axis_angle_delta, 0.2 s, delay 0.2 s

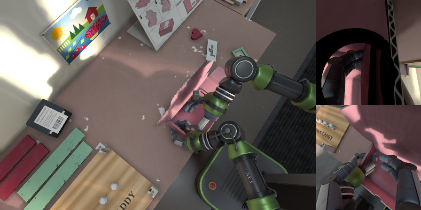R 480 48 138, 36 48 -80, 54 -81 -23, 52, tips 0 -35 145, 12 33 146, -12 37 147. L 505 96 29, 76 3 -65, -3 100 0, 3, tips 0 2 145, 12 -17 145, -12 -19 146. Base. Camera 440 243 826, 22 -23 -95, -79 -61 -3

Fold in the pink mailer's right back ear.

right position: -0.1 -11.4 -2.1; rotation: -0.38 -0.60 0.71 5.9; gripper: 5.1; thumb: 0.0 0.0 0.0; index: 0.0 0.0 0.0; middle: 0.0 -0.3 -0.1
left position: 0.3 0.1 -0.8; rotation: 0.05 -0.17 0.98 3.0; gripper: 0.0; thumb: 0.0 -2.6 -1.7; index: 0.0 1.5 -0.6; middle: 0.0 2.2 -0.9
base: 0.0 0.0 0.0
